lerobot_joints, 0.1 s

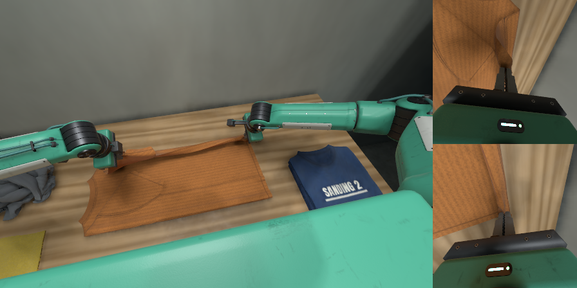R joints 67 49 -95 105 -130 63 -23, 593 -245 861, 34 0 -94, 94 0 34, 3. L joints 78 56 -101 121 53 -68 -16, 537 249 944, 36 -1 -93, 93 1 36, 3. Torso joints 728. Base. Head -12 54. Camera 127 -14 1509, 57 -12 -82, -20 -98 0
{"right_j1.pos": 67.0, "right_j2.pos": 48.9, "right_j3.pos": -95.3, "right_j4.pos": 104.5, "right_j5.pos": -130.4, "right_j6.pos": 63.3, "right_j7.pos": -23.3, "right_grip.pos": 2, "left_j1.pos": 78.3, "left_j2.pos": 56.4, "left_j3.pos": -100.9, "left_j4.pos": 120.8, "left_j5.pos": 52.6, "left_j6.pos": -68.4, "left_j7.pos": -15.9, "left_grip.pos": 3, "t1.pos": 728.2, "forward.pos": 0.0, "left.pos": 0.0, "turn_left.pos": 0.0, "pan.pos": -11.6, "tilt.pos": 54.5}

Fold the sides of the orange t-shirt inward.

{"right_j1.pos": 65.4, "right_j2.pos": 50.5, "right_j3.pos": -95.6, "right_j4.pos": 107.9, "right_j5.pos": -135.7, "right_j6.pos": 62.9, "right_j7.pos": -19.7, "right_grip.pos": 2, "left_j1.pos": 74.6, "left_j2.pos": 59.4, "left_j3.pos": -102.2, "left_j4.pos": 128.1, "left_j5.pos": 43.5, "left_j6.pos": -69.3, "left_j7.pos": -9.6, "left_grip.pos": 1, "t1.pos": 728.2, "forward.pos": 0.1, "left.pos": 0.0, "turn_left.pos": 0.0, "pan.pos": -11.6, "tilt.pos": 54.5}
